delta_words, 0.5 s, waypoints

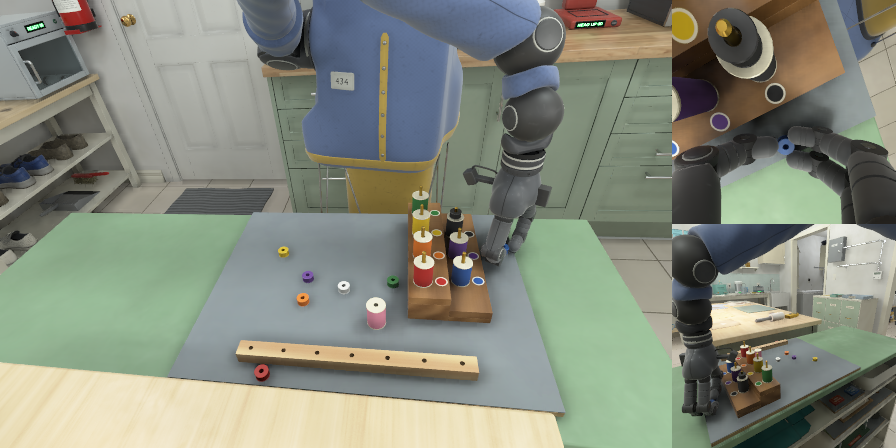R 262 495 529, 1 100 1, 62 -2 78, 9, tips 0 -18 158, 15 14 160, -15 14 160. Camera 509, -5 61 79, 100 9 0

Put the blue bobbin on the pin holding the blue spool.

R up 10 near 1 close 9t500504498i500498499m500497499
